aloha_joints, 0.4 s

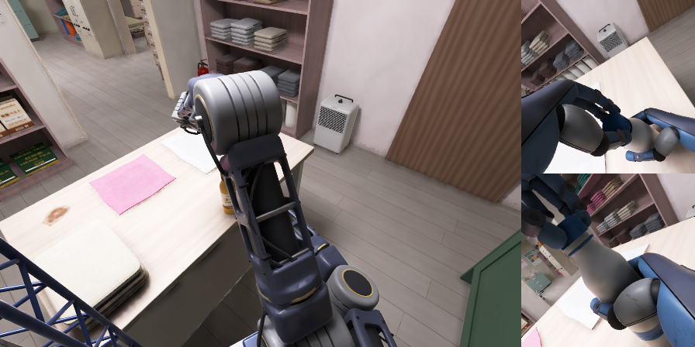R joints -58 108 106 46 -15 -8 -10, 275 709 817, -66 75 -6, 75 66 0, 8, tips 13 28 101, 17 51 102, 3 47 101, -10 52 101. L joints 90 33 -4 90 50 50 -75, 294 689 901, 14 -15 -98, -71 -70 0, 21, tips 13 -20 104, 19 -53 105, 2 -54 105, -9 -36 47. Torso joints 400. Camera 97 76 1396, 32 65 -69, 90 -44 0
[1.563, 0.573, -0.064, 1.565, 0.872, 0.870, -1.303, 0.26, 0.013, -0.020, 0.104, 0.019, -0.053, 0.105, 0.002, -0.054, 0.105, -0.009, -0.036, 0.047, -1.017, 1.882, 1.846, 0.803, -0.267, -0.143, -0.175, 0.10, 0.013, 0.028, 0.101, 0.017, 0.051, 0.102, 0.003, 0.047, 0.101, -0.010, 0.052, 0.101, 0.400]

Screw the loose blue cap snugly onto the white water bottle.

[1.615, 0.863, 0.055, 1.026, 0.586, 1.523, -1.693, 0.06, 0.017, -0.060, 0.085, 0.017, -0.033, 0.097, 0.004, -0.033, 0.095, -0.009, -0.035, 0.048, -1.013, 1.882, 1.846, 0.804, -0.266, -0.140, -0.174, 0.00, 0.017, 0.059, 0.086, 0.017, 0.032, 0.095, 0.003, 0.046, 0.101, -0.010, 0.048, 0.100, 0.400]
